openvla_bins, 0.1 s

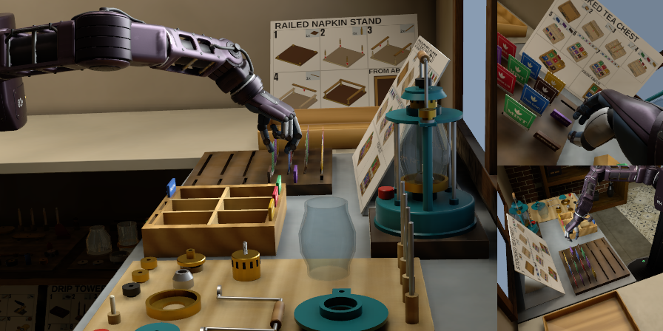R 59 -36 1579, 7 94 34, 99 -3 -12, 18, tips 12 24 104, 20 55 105, 5 54 105, -8 34 56, -18 33 50. Base. Camera 1263, -6 -97 -24

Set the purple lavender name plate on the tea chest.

133 133 132 128 128 128 58 128 128 128 128 128 128 128 128 128 128 128 128 128 128 128 128 128 128
